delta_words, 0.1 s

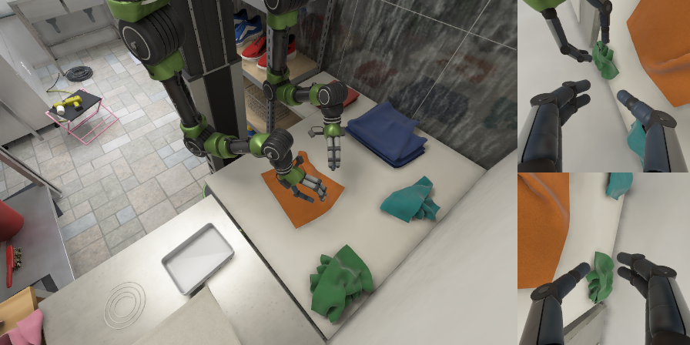R 173 711 391, 75 54 -39, 51 -84 -19, 38, tips 0 -28 146, 12 27 147, -12 27 147. L 242 675 498, -3 43 -90, 21 89 41, 37, tips 0 28 146, 12 -27 147, -12 -27 147. Base. Camera 1710, -2 82 57, 100 2 0

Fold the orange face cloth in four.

R right 9 down 2 near 12 tipaway 5 cw 10 tipright 4 close 1t500500500i500500500m500500500 L right 2 near 6 tipnear 1 ccw 10 tipleft 9t500500500i500500500m500500500 B500500500
